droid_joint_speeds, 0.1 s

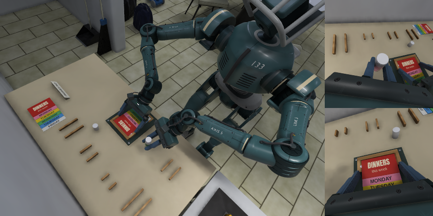R joints 68 42 -86 105 32 -61 -114, 566 -142 28, 67 11 -73, 16 -99 0, 110. L joints 99 23 -113 102 42 -55 -93, 576 23 107, 72 -20 -67, -27 -96 0, 22. Torso joints 337. Base. Camera 757 221 797, -41 -37 -84, -80 58 13

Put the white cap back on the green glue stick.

[0.08, 0.02, 0.03, 0.04, 0.11, -0.06, -0.05, 0.00, 0.00, 0.00, 0.00, 0.00, 0.00, 0.00, 0.00, 1.00, 0.000, 0.000, 0.000, 0.00]
